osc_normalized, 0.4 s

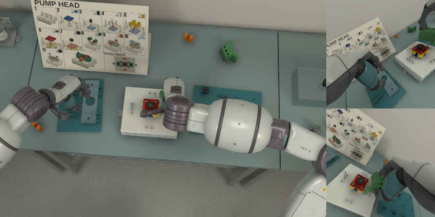R 699 24 175, -1 4 -100, 100 -2 -1, 44, tips 21 25 153, 34 89 155, 10 90 154. L 682 337 155, -5 -20 -98, -97 24 0, 28, tips 22 -34 153, 34 -82 154, 9 -83 155. Base. Camera 250 21 1437, 32 2 -95, 8 -100 1

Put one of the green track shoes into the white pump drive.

[0.001, 0.001, -0.245, 0.000, 0.000, 0.000, 0.51, 0.000, 0.000, 0.000, 0.000, 0.000, 0.000, 0.000, 0.000, 0.000, 0.000, 0.000, 0.000, 0.000, 0.000, 0.000, 0.52, 0.000, 0.000, 0.000, 0.000, 0.000, 0.000, 0.000, 0.000, 0.000, 0.000, 0.000, 0.000]
